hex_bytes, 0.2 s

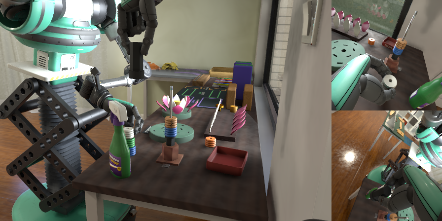R -58 32 568, -2 100 -1, -90 -1 44, 10, tips 16 29 125, 15 63 125, 6 45 63, -10 43 56, -22 42 51. L -110 292 791, 23 60 -76, -96 -1 -30, 30, tips 15 -22 124, 24 -67 126, 6 -68 125, -10 -42 56, -22 -41 51. Base. Camera 370, 0 28 96, 100 -2 0

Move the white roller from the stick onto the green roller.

800800800800800800FFF8008008008008008008008008008008008008008008007E37F880E800800800D70800800800800800800800800800800800800800800800800800800
